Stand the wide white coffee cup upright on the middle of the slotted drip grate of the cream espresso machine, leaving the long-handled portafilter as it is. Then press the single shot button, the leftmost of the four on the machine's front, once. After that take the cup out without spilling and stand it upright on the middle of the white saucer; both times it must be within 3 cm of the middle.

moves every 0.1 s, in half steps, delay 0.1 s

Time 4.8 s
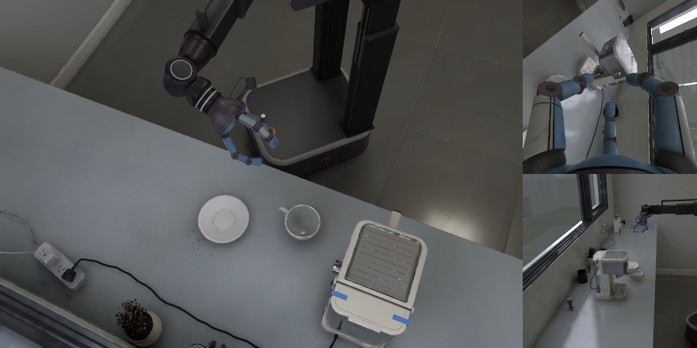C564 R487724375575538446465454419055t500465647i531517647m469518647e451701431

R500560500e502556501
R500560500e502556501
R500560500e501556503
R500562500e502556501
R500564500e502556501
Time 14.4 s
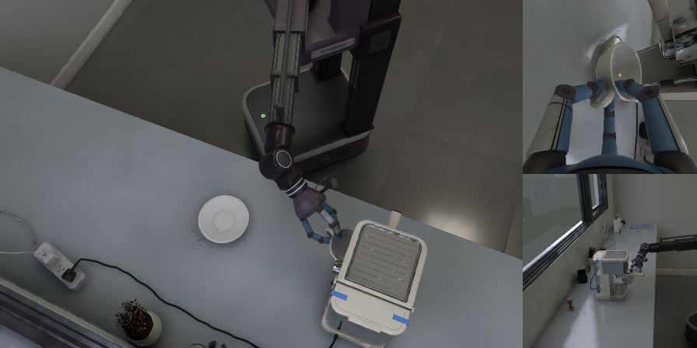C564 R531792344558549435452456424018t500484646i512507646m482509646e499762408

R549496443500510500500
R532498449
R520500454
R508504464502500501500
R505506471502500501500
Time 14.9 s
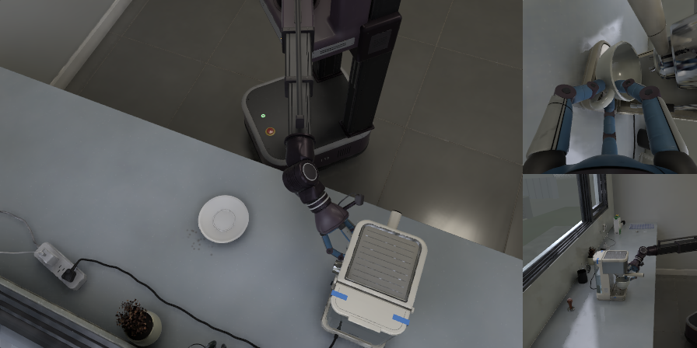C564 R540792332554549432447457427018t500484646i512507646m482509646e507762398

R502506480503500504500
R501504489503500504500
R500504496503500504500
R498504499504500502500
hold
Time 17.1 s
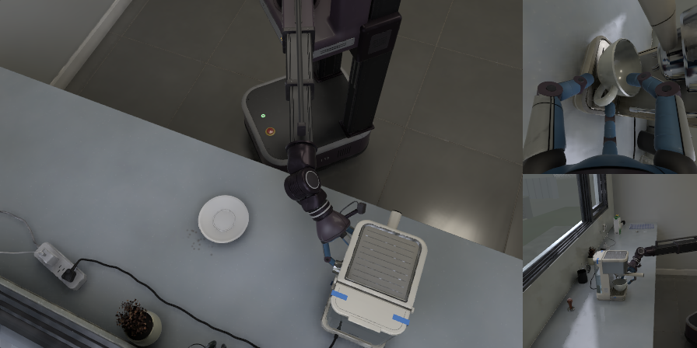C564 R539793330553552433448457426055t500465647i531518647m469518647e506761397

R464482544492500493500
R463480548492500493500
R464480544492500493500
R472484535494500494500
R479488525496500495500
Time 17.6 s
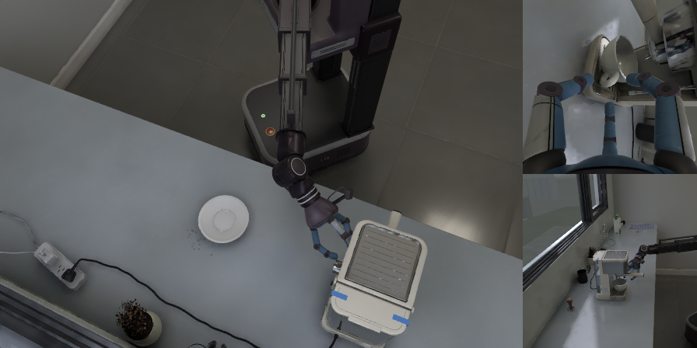C564 R532789339556545430446455428055t500465647i531518647m469518647e499761407

hold
hold
hold
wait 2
R501500503499502502500
R500500504499508502500
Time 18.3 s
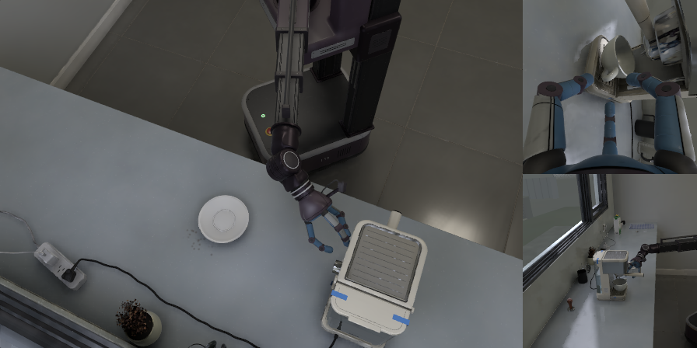C564 R530788341556544430446455429055t500465647i531518647m469518647e498761409

R500498512495516504500
R500498513494522506500
R500498521495530509500
R499500522494536511500
R503500524493538512500
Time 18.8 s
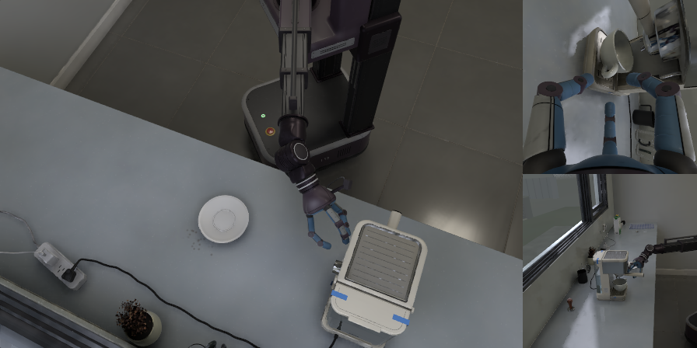C564 R530788344541544420437450440055t500465647i531518647m469518647e505761418

R501498523493540512500
R501498523495538513500
R500498521496536511500
R501498519497532510500
R502498517497530510500
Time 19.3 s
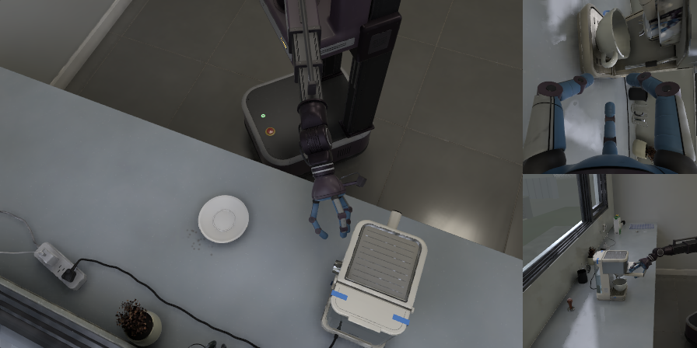C564 R529788348515543411428443460055t500465647i531518647m469518647e519761428

R500496516497528510500
R505494516497528510500
R510486515493526508500
R518476512487522507500
R527462513481518506500
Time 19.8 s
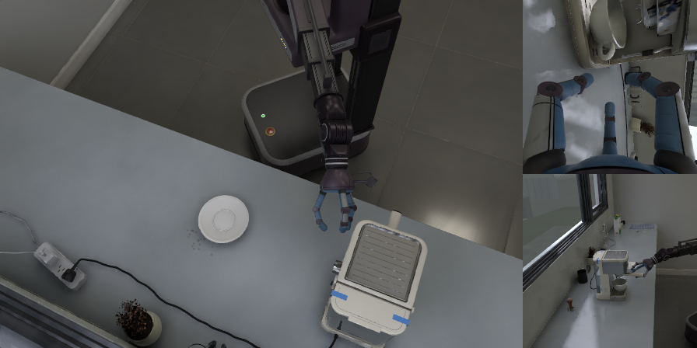C564 R530786351494540409426437477055t500465647i531518647m469518647e530761433

R535452510477514505500
R547442510470510504500
R552434505466506504500
R554428505464502503500
R554428505464502503500
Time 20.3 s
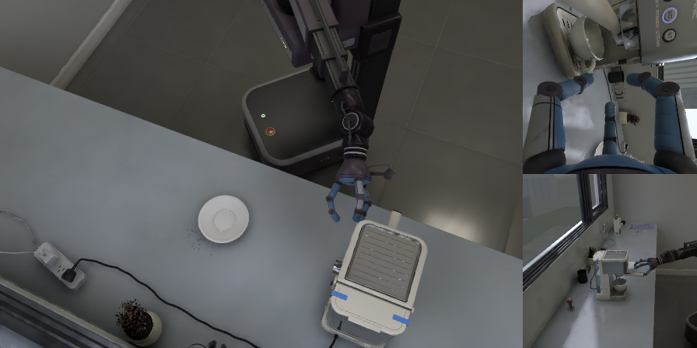C564 R539774353487520403427431496055t500465647i531518647m469518647e542761437

R554428505464502503500
R555426503464502503500
R557430497466502504500
R560434490469502503500
R562446479473502504500
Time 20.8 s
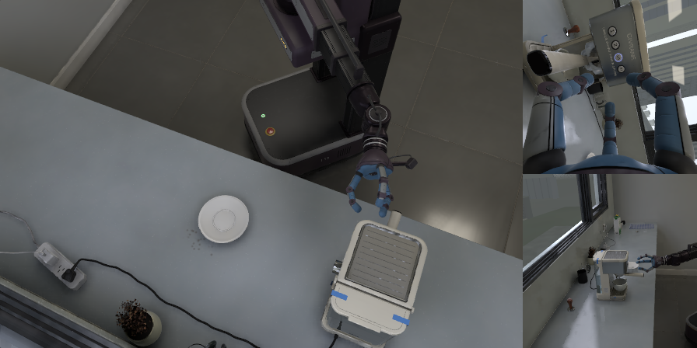C564 R551759353485496401429431514055t500465647i531518647m469518647e553761437

R563458468480500503500
R562472454487500502500
R564484446494500503500
R560494439496502503500
R558498440
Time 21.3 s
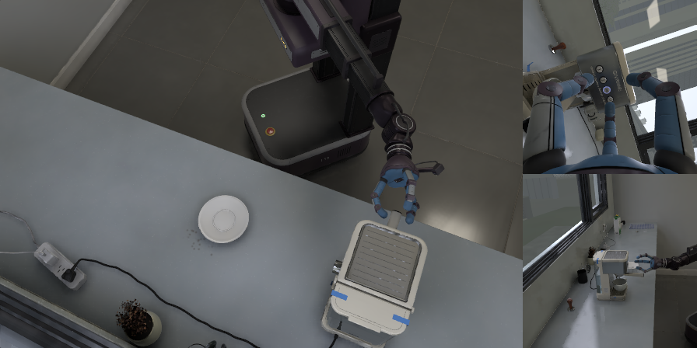C564 R565753343485486402431431521055t500465647i531518647m469518647e565761427

R552500446501502503500
R543500455
R532500467
R520500479
R512500491
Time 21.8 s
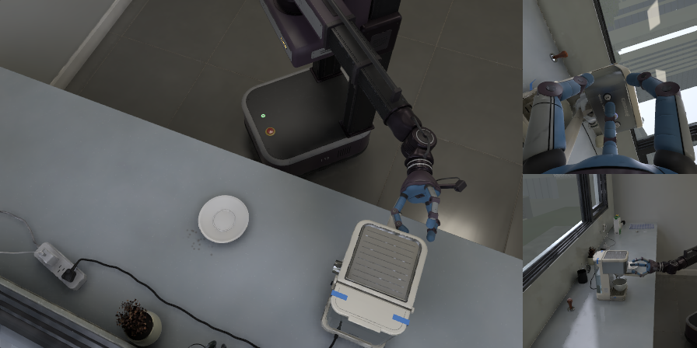C564 R573753334484486402432430521055t500465647i531518647m469518647e574761417

R505500496
hold
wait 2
R497500496
R494500490
R492500486
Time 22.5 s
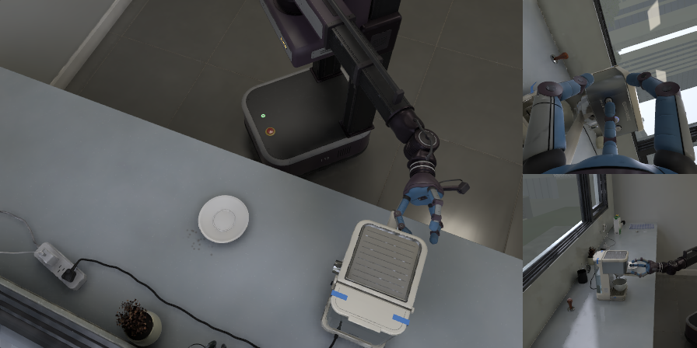C564 R574753333484486402432430521055t500465647i531518647m469518647e574761416

R492500485
R493500487
R495500488
R496500491
R496500491
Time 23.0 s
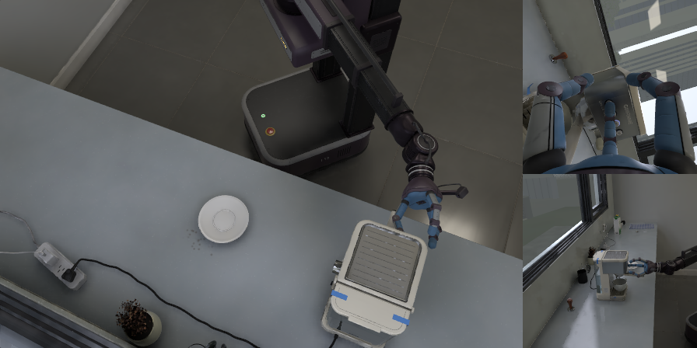C564 R572753331484486402432430521055t500465647i531518647m470518647e573761414

R496500491
hold
R498500492
R498500495m498501501
R499498502m496502501
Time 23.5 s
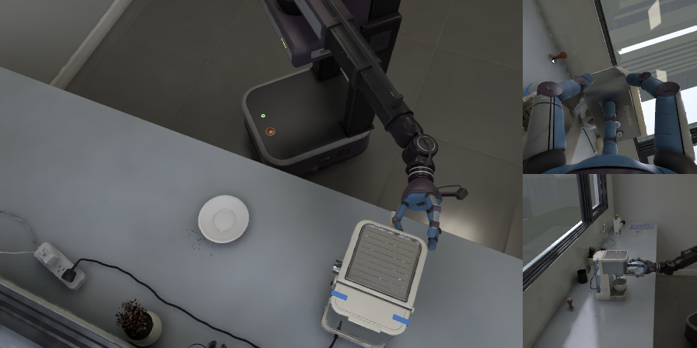C564 R572753330484486402432430521053t500465647i531518647m472516646e573761413

R502500508
R507500517m495502501
R508500523
R510498524
R509498521m501500500
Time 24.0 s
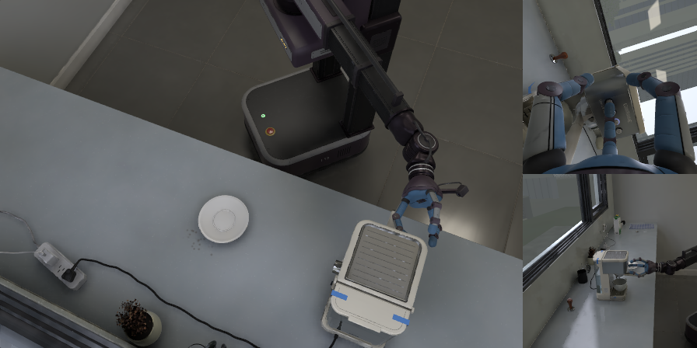C564 R573753333484486402432430521056t500465647i531518647m467518647e574761416

R506500515
hold
R501500503
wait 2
R493500508
R485502519502500501500
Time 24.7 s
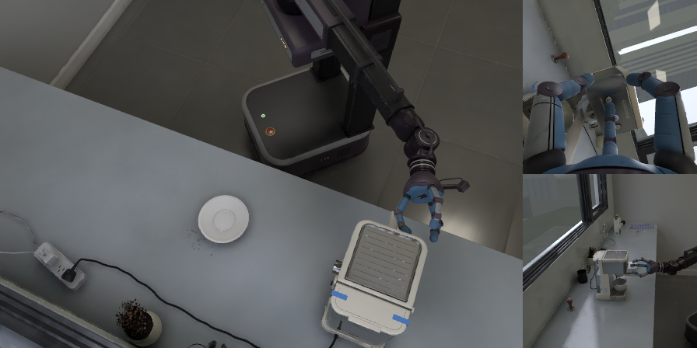C564 R574753335484486402432430521056t500465647i531518647m469518647e574761418

R470504538503500504500
R458508557504502505500
R443510576506502506500
R432514588508502507500
R425520587512500507500
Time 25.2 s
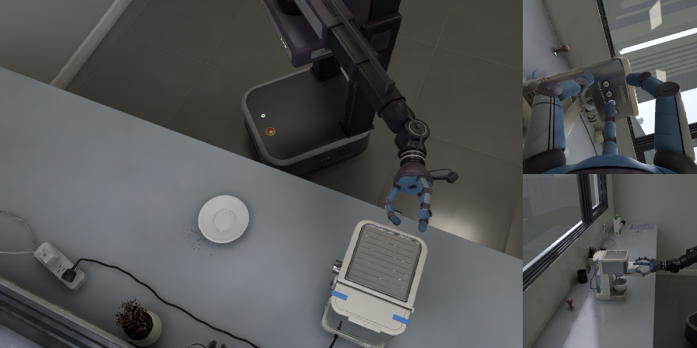C564 R567754345483488402434428520056t500465647i531518647m469518647e566761430

R425530575516498504500
R431540551520494502500
R437550527525492500500
R446556503529490497500
R455562487530490496500
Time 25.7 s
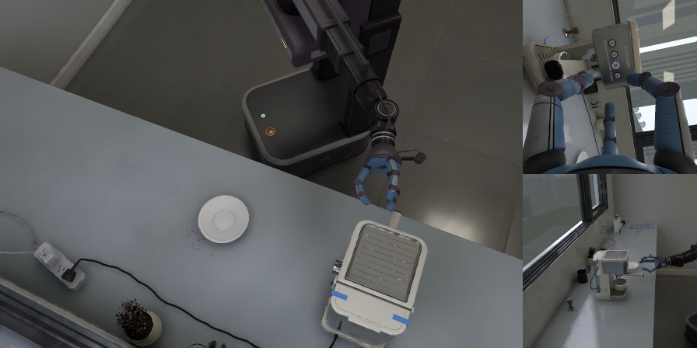C564 R552762358487501401435424508056t500465647i531518647m469518647e551761442

R463562475531488494500
R467558473528490495500
R469556474528490495500
R469554474527490496500
R469554474527488496500
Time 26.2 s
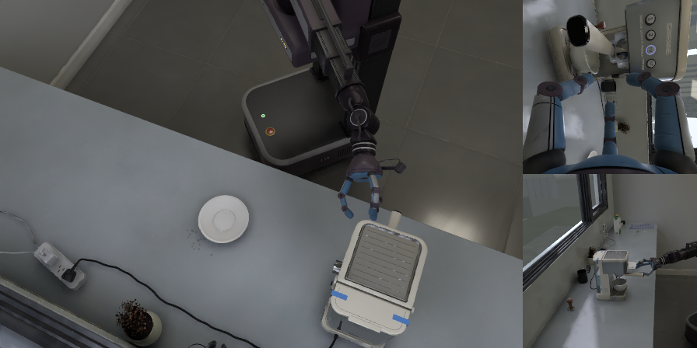C564 R544775353495522403433427487056t500465647i531518647m469518647e541761436

R468554471527488496500
R470550472527486496500
R471546473525484496500
R474536477520482493500
R477528479516480491500
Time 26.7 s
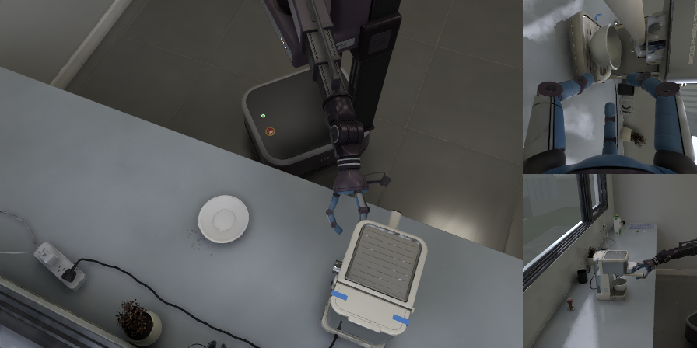C564 R538786347505540408433433468056t500465647i531518647m469518647e530761427

R481516481511476488500
R485508481507472488500
R487504482506468485500
R486502479507466483500
R486502479508464481500
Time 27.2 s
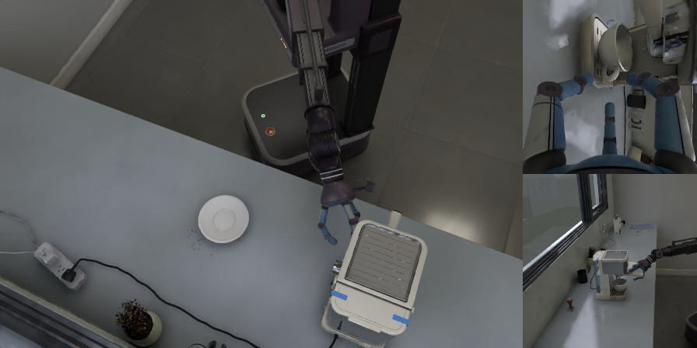C564 R535789343525545414435442450055t500465647i531518647m469518647e516761420

R486500476508462481500
R486498479509464484500
R487498482508470486500
R492498486506478489500
R493498492504484493500
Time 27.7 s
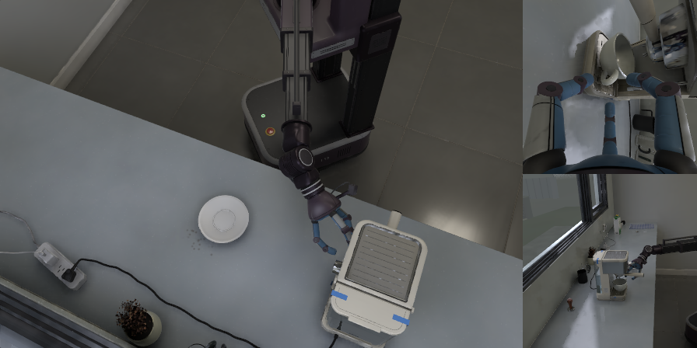C564 R532789339551545427443453432055t500465647i531518647m469518647e502761408

hold
R498500499
hold
hold
R503502495502500501500
R508506489504498502500
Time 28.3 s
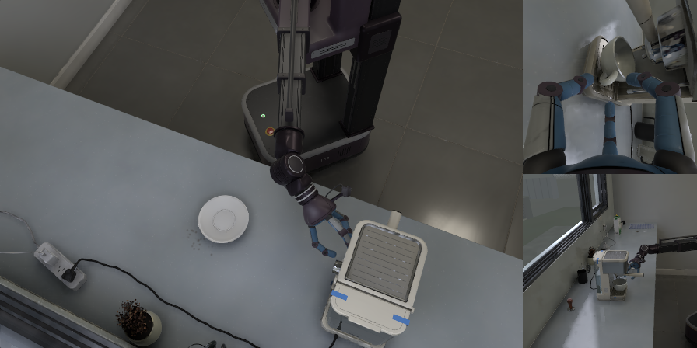C564 R532789338556545430446455429055t500465647i531518647m469518647e500761406

R516512479504498505500
R522516471506498506500
R525516466508498507500
R525516466508496507500t500503500i497498500m503498500
R521512470t500506500i496497500m504497500
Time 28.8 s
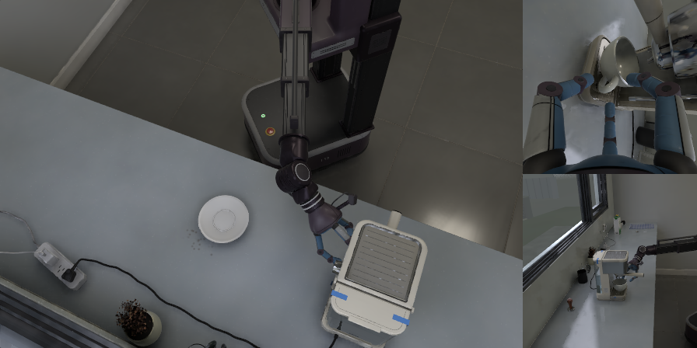C564 R537792332555550433449457426054t500465647i530518647m469518647e504761399

R517508477i493496500m506496500
R514504483502500501500t500506500i495498500
R512502486t500506500i495498500m505498500
R510502490i496497500m505498500
R507502492502500501500t500502499i498498499m503499499
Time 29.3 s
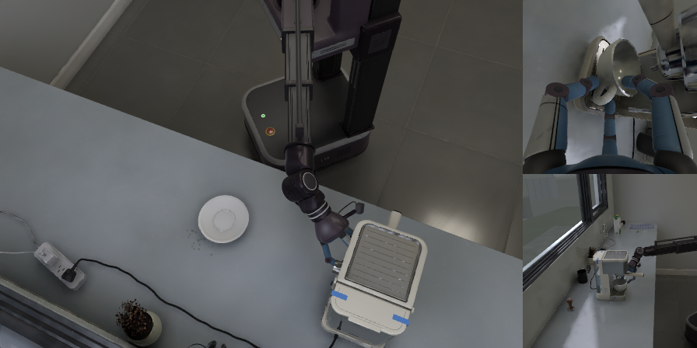C564 R540793328555552434450457424037t500475647i523514647m477514647e507761394

R506502494t500505498i493496497m507496497
Rt500502499i498499499m501499499
Rt500504499i495498499m504497499
Rt500504499i495497499m504497499
Rt500502501i499499501m501499501
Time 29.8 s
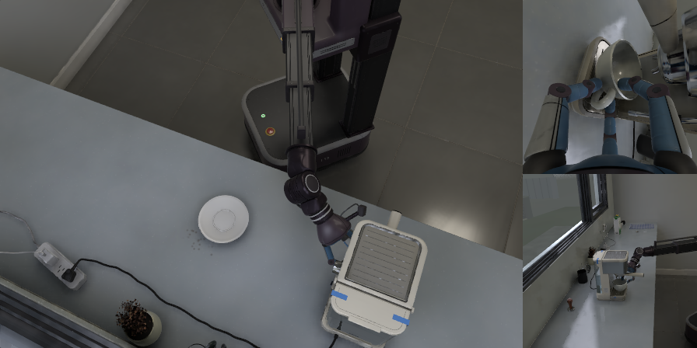C564 R540794328555552435451458424024t500480645i517510645m482510645e507761393

Rt500501502i499499502m501500502
Rt500502502i499499502m501500502
Rt500504501i497498501m503499501
Rt500505500i496498500m504498500
Rt500506500i495497500m500499500
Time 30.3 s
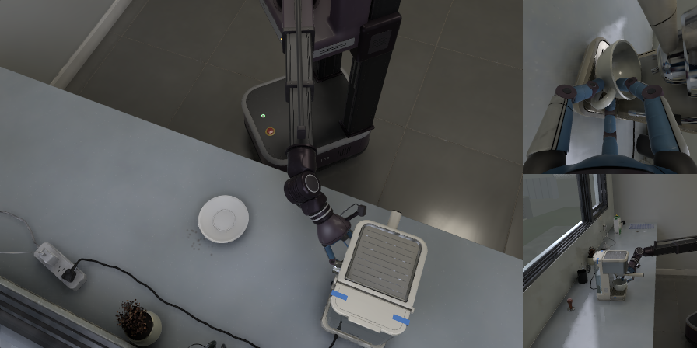C564 R540794328555552435451458424020t500483647i515509647m484510647e507761393

Rt500503498i496498498m504498498
Rt500505497i492496496m507496496
Rt500503498i494497496m506497497
hold
Rt500502499
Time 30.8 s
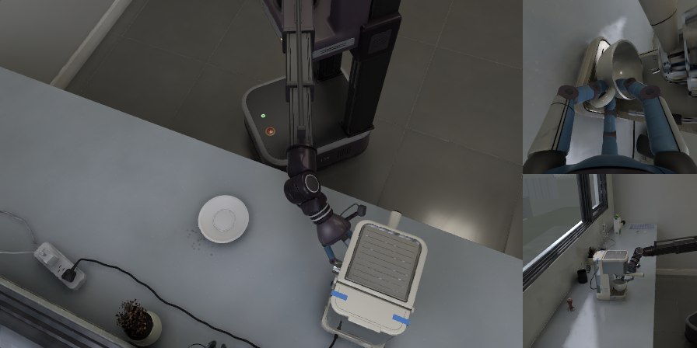C564 R540794328555553435451458424015t500487646i514508647m485508646e507761393

hold
hold
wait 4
R500496500498500499500
hold
R498494504
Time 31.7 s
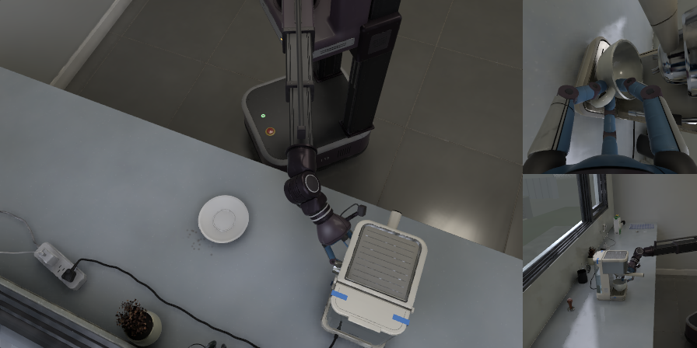C564 R540794328555552435450457424016t500486646i514508647m485508646e507761393

R498494508496500498500
R497492514
R496490520497500496500
R494492528497500496500
R493492537497500496500t500503499i494497497m506498498
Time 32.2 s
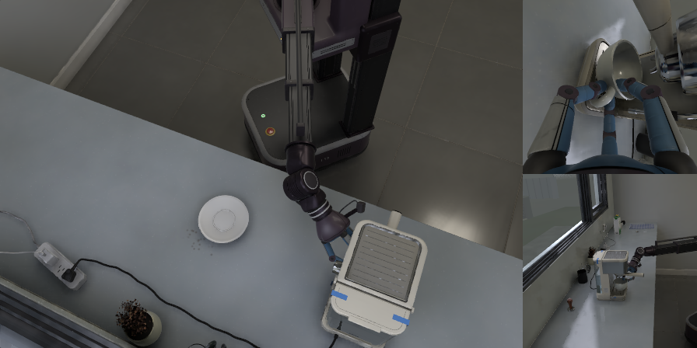C564 R540792330556550434450457425015t500486646i514508647m485508646e506761396

R493494546t500504498i493496496m507497497
R489494553
R482496558
R471498562
R457498558i492496496m504500499
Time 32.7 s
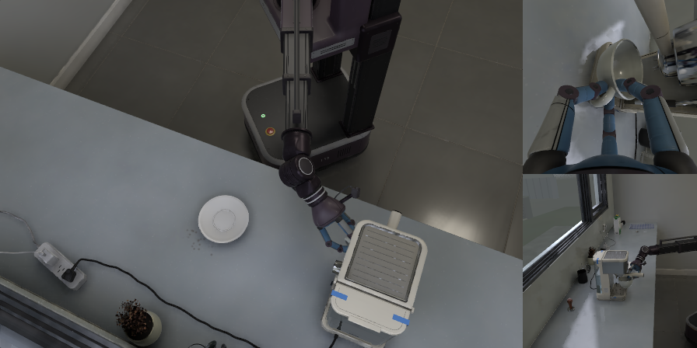C564 R537792341556549433450457425012t500488645i514508647m487505645e504761407

R443500555
R427500551500502500500
R413502546i493495496m503501499
R400500541
R394502536502502501500
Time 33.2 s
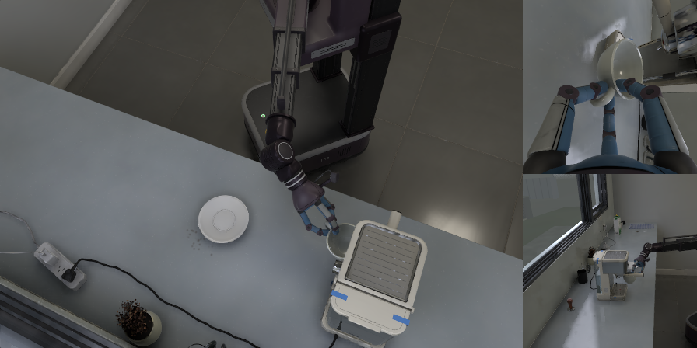C564 R521792352555550433449457426012t500488645i514507646m487505645e491761418

R391502534
R391502534
R388502535
R388502535500502500500i493494496
R388502535502502501500
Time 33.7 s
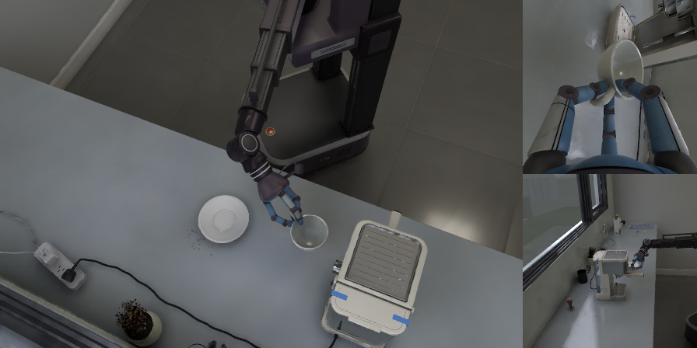C564 R498793360554551433449457426012t500488645i514507646m487505645e471761425

R389502533
R389502533502502501500
R389502533
R388502535
R388502535499502502500m502502500
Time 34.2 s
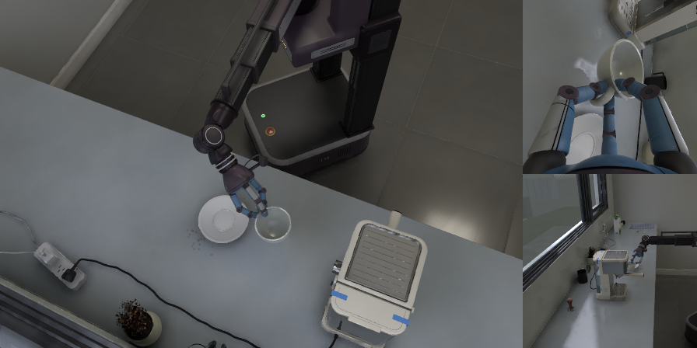C564 R474793367553552433448458426011t500488645i514507647m487505644e452761431

R388502535499504502500
R391502534
R395504534502502501500
R401506531504500502500
R418508526504498502500
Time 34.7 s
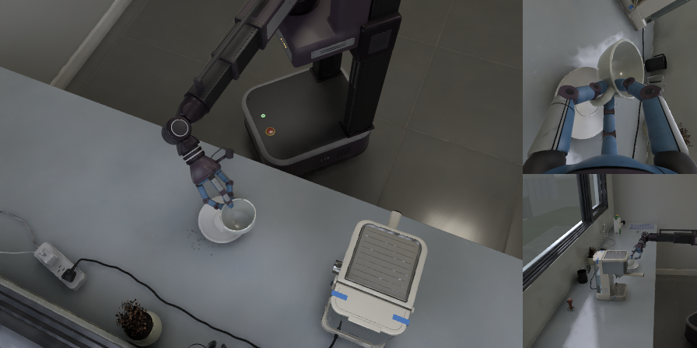C564 R451794374551554433448458426011t500488645i514507647m487505645e433761436

R434508521505496503500
R453508515505496503500
R469510511505496503500i492494495m501502501
R487508507504496505500
R498508504503496504500
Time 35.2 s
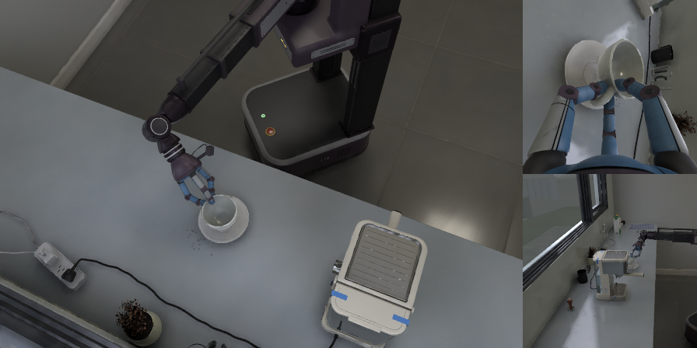C564 R441797377552557436451459423011t500488645i514506646m487505645e423761437

R504504500501496503500
hold
hold
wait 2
R499508502e500510500
R499522502e500522500
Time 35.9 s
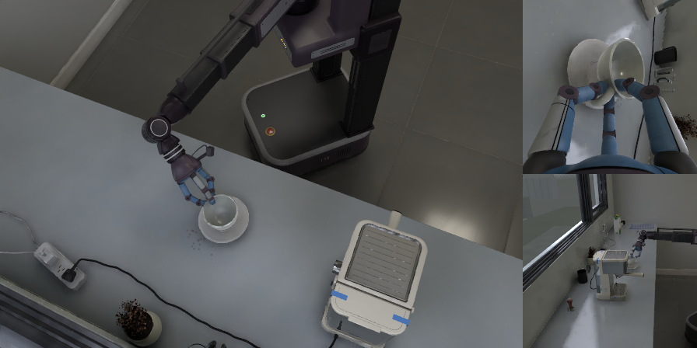C564 R441797377552558438453459422011t500488645i514506646m487505645e424762436

R499532502e500534500
R500530500e500532500
R500518500
hold
hold
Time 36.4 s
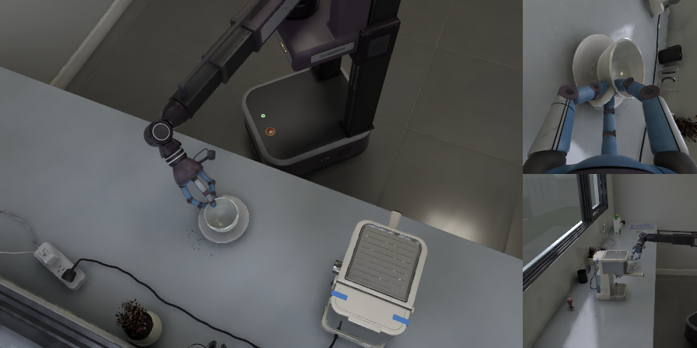C564 R441803378552558438453459422011t500488645i513506646m487505645e424767436

R500500500500500500500i493495496
Rt500501499i497498498m500501500
Rt500499500i501500500m499500500
Ri501500500m499501500
Rt500498500i502501500m498501500
Rt500497500i502501500m497502500
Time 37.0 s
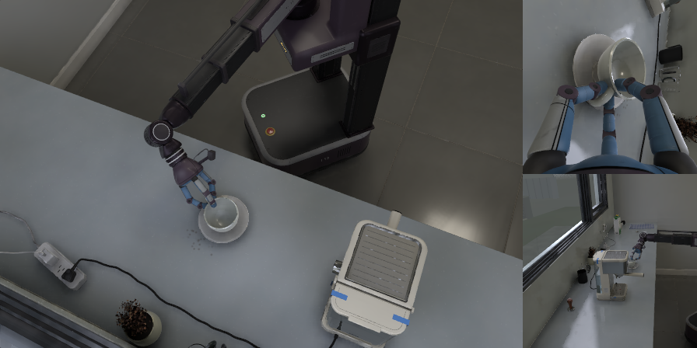C564 R441803377552559438453459422013t500487645i515507647m487506645e424767436

Rt500496500i503502499m496502500
Rt500489501i509506499m491506501
Rt500484501i514510499m487509501
Rt500483501i513509500m487509501
Rt500489501i508505501
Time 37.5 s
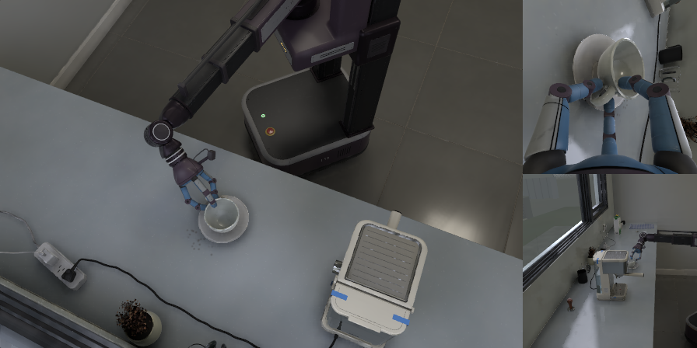C564 R441803377552559438453459422040t500473646i526514646m476513646e424767436

hold
hold
R499498502t500499500
R497498505m500501500
R491494513496500498500
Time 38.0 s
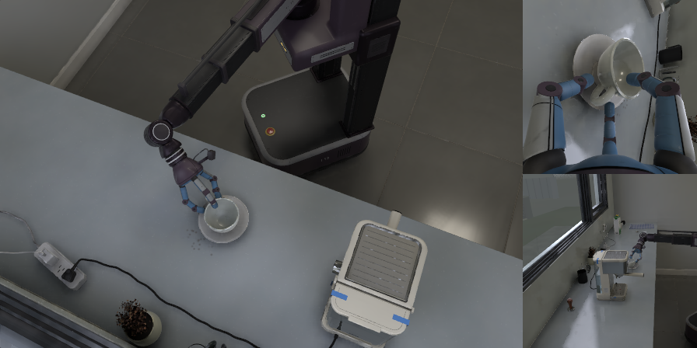C564 R441803378552558438453459422055t500465646i531518647m469517646e424767436

R482490520496500495500
R474484531492500493500
R466478541491500491500
R459470550488500489500
R452464556484500487500
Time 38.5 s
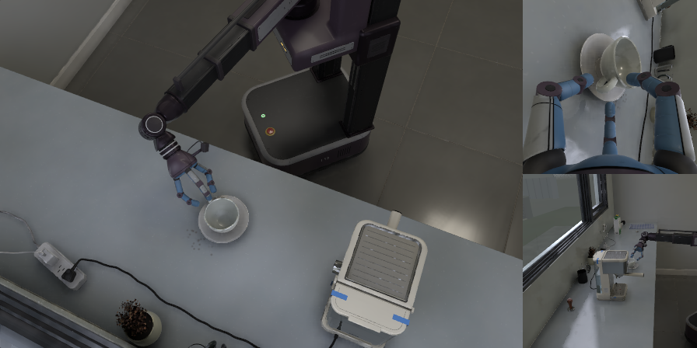C564 R436799384555552435451457424055t500465646i531518647m470518646e418767444

R452464554484500487500
R458466548486500488500
R468474537490500490500
R478480527492500493500
R487488516
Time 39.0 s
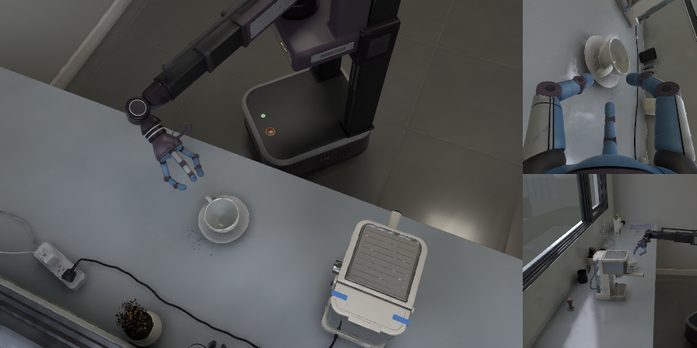C564 R428792394558541430447455428055t500465646i531518647m470518646e409767455

R494494506496500498500
hold
hold
R500500500
hold
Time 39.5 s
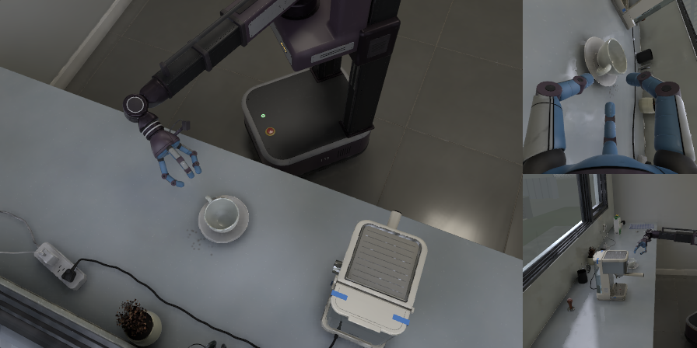C564 R427791395559540430447454429055t500465646i531518647m470518646e408767456

hold
hold
hold
hold
hold
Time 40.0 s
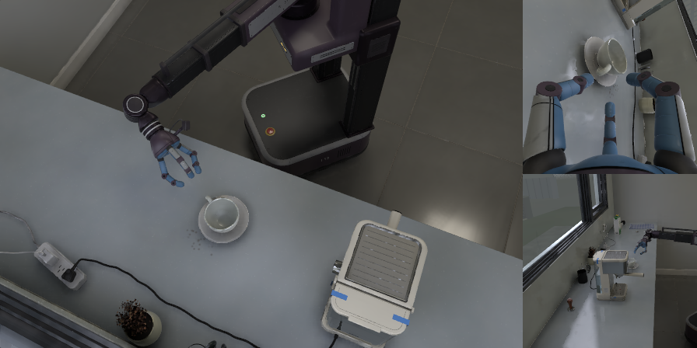C564 R427791395559540430447454429055t500465646i531518647m470518646e408767456

done
